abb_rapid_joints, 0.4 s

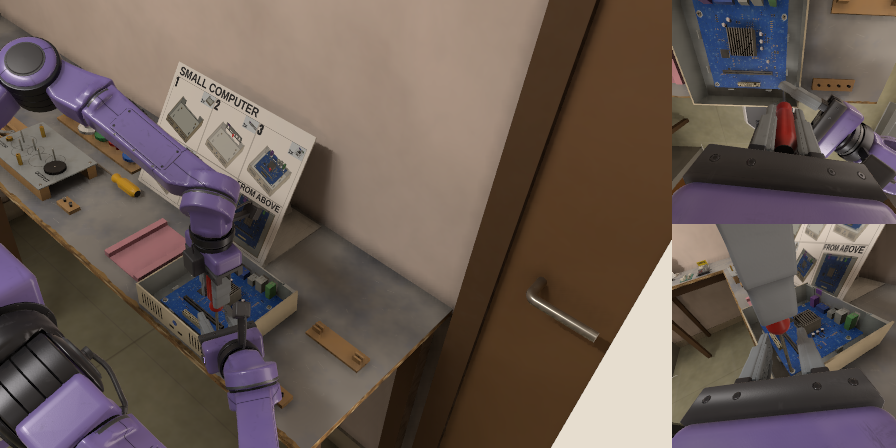R joints 14 73 129 125 137 17 -95, 413 -110 89, 39 87 -31, 91 -41 0, 36. L joints 111 -4 70 86 90 85 48, 412 -116 160, 0 1 -100, -16 -99 0, 24. Torso joints 755. Base. Camera -56 -701 974, 60 45 -66, 65 -75 8
T_ROB_R: MoveAbsJ [14.1,73.3,128.9,125.2,136.8,16.7,-95.5], vmax, fine, tool0;
T_ROB_R: g_MoveTo 36.4;
T_ROB_L: MoveAbsJ [111.3,-4.3,69.6,85.7,89.6,84.8,48.5], vmax, fine, tool0;
T_ROB_L: g_MoveTo 23.7;
Set_torso [754.5];
Set_base [0.0,0.0,0.0];

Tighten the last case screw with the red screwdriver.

T_ROB_R: MoveAbsJ [14.3,73.2,128.8,125.1,136.6,16.6,-95.3], vmax, fine, tool0;
T_ROB_L: MoveAbsJ [111.3,-3.0,69.3,86.6,89.5,84.6,48.1], vmax, fine, tool0;
T_ROB_L: g_MoveTo 11.7;
Set_base [0.2,0.0,0.0];
